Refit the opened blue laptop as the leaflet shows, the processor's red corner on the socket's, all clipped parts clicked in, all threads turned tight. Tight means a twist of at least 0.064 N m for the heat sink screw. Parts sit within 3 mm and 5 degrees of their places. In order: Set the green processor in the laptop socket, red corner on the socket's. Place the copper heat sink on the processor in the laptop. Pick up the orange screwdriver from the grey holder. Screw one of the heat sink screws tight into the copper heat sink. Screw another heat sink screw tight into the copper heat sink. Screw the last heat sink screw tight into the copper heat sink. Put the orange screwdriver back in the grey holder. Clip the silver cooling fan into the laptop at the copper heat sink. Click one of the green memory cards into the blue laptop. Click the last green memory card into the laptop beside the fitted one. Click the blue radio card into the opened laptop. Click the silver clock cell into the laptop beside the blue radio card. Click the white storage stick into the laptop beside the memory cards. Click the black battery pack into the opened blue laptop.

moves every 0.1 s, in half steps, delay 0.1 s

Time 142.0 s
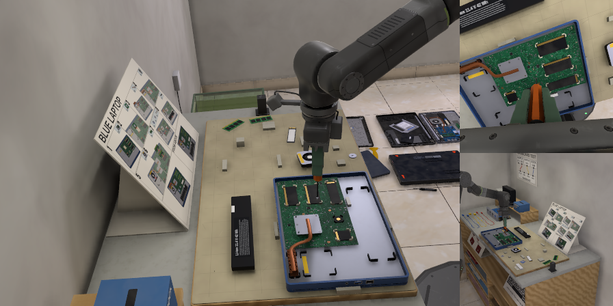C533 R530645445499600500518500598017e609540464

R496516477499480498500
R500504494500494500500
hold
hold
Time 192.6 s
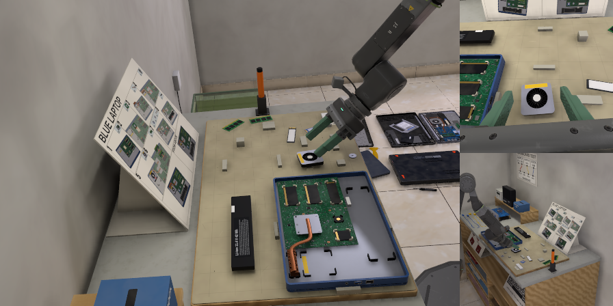C533 R535663499424564490488501599072e612537504

R501498502
hold
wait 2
R493512498
R486524496
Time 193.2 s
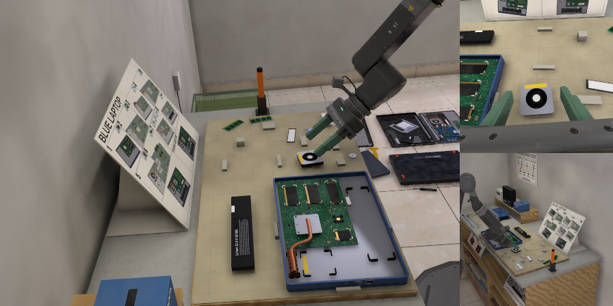C533 R534663500424564490488501599072e612537504

R487526498
R493520498
R499516498
R500512500
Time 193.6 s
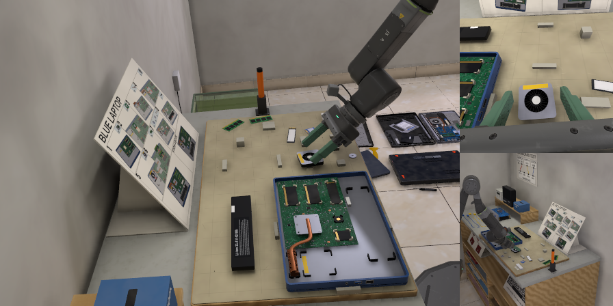C533 R532669499424564490488501599072e605541506

R502506499500502500500
R502500499
hold
R503498500500500500460
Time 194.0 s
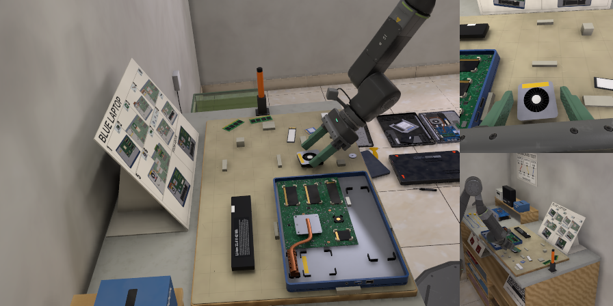C533 R531671499424564491489500599072e603543507

R503498500500500500460
R500498500500500500460
hold
R503500500500500500460
R503500500500500500490
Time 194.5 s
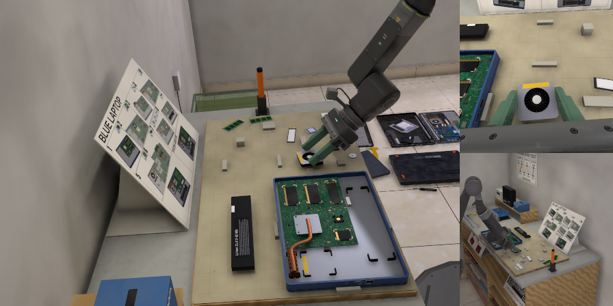C533 R531670499424564491489500599057e603543506

R503500500500500500490
R502500499500500500490
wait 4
R502478493501498502500
R500456482
R498448449500498500500
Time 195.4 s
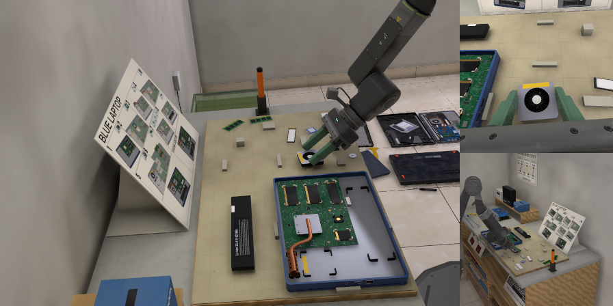C533 R531669499424564491488500599057e605541506

R493454416499498496500
R490466397499498493500
R493476392501498492500
R491484390501500492500
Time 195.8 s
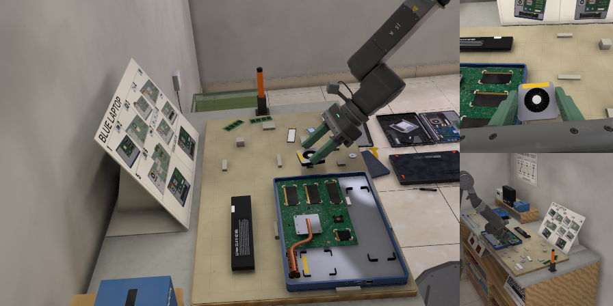C533 R530659482426566490487501599057e613535493

R491490390500502494500
R490494389499502496500
R491498390500504497500
R491502390501506502500
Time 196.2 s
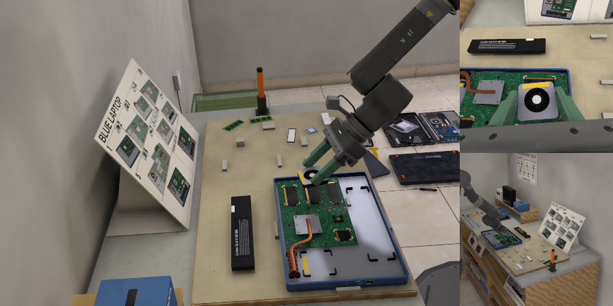C533 R527657458429570491488501599057e614535480

R491504390501508504500
R490508392500510506500
R490512394500510506500
R491518399499508508500
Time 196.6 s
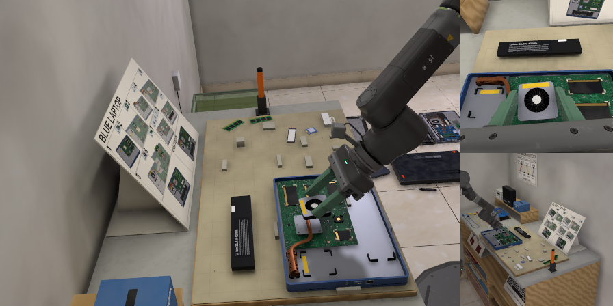C533 R525658433427568496494500600057e612539463

R493522407499508508500
R495526427
R498526449500502503500
R500514476
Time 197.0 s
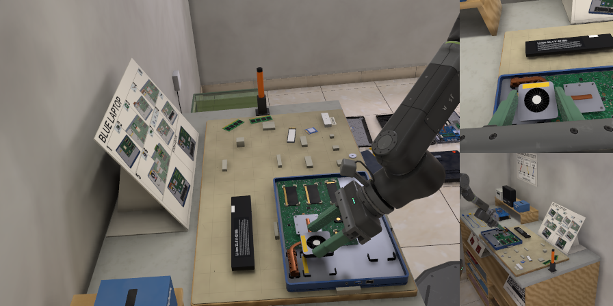C533 R523663413424565500500500600057e608547448

R502504493
hold
hold
hold
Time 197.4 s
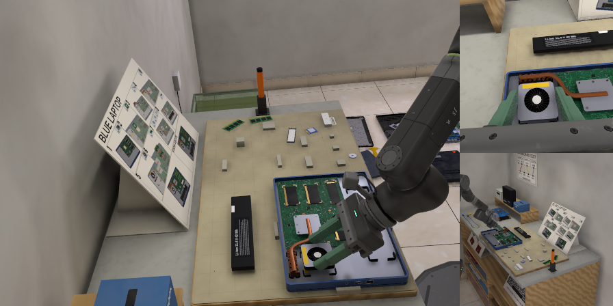C533 R523666409424564500500500600057e607549445

hold
R501498504
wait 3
R503506500
R502512499
